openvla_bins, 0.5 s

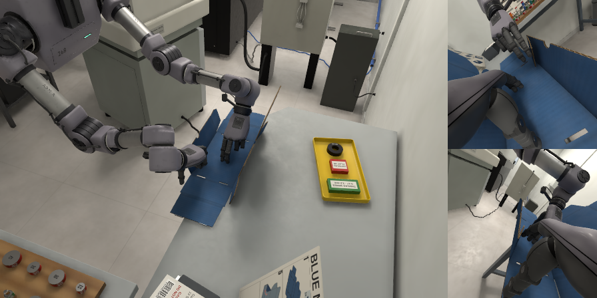R -106 63 1137, 9 59 81, 52 -71 47, 96, tips 15 -12 123, 26 106 124, 5 107 125, -11 40 66, -27 38 59. L 27 0 1239, -1 73 69, 37 -64 68, 96, tips 15 13 122, 26 -105 124, 5 -107 125, -11 -40 66, -27 -38 60. Base. Camera 1695, 1 -70 -71

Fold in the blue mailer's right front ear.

146 145 111 128 113 112 255 128 128 128 128 126 128 128 128 129 128 128 128 128 128 128 128 128 128 128 128 128 235 128 128 128 128 128 128 128 129 128 128 128 128 128 128 128 128 128 128
